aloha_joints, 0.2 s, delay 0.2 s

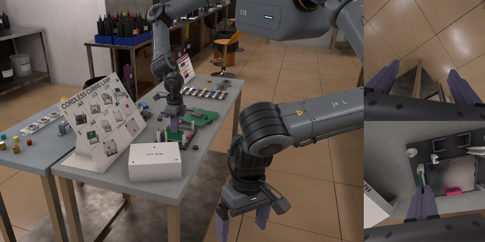R joints 55 49 -107 110 -54 -35 6, 281 -230 82, 0 0 -100, -68 -73 0, 4. L joints 21 59 -32 92 -83 -29 14, 399 430 167, 0 0 -100, 100 0 0, 94. Torso joints 613. Base. Camera 739 842 693, -37 -82 -44, -91 42 0
[0.372, 1.021, -0.562, 1.600, -1.454, -0.511, 0.250, 1.00, 0.968, 0.857, -1.871, 1.925, -0.938, -0.611, 0.108, 0.04, 0.613, 0.000, 0.000, 0.000]

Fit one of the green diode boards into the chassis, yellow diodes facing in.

[0.371, 1.023, -0.561, 1.599, -1.453, -0.509, 0.248, 1.00, 0.924, 0.826, -1.882, 1.850, -0.865, -0.613, 0.048, 0.00, 0.613, 0.000, 0.000, 0.000]
